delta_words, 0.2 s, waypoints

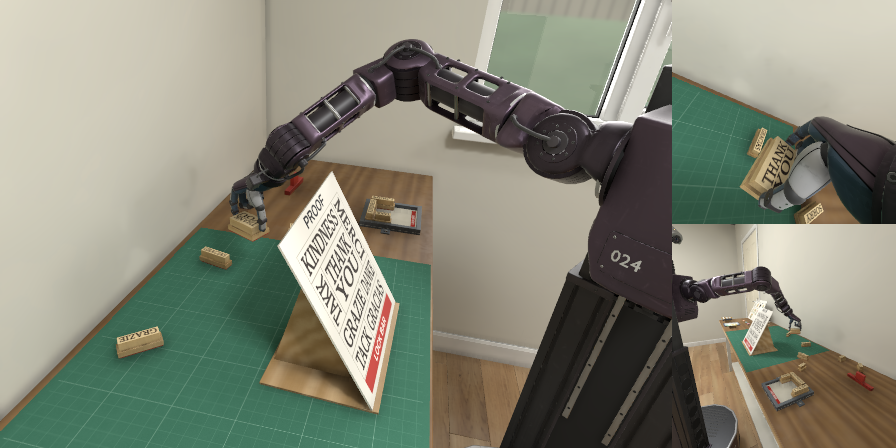R -149 427 770, 0 100 -1, -79 1 61, 42, tips 11 2 105, 13 75 106, 5 37 56, -8 35 50, -18 34 45. Base. Camera 1363, 3 48 88, 100 -7 0

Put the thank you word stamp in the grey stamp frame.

R left 2 down 2 cw 1 close 15t500507501i500493499m500500500r500500500l501499501 B502467434
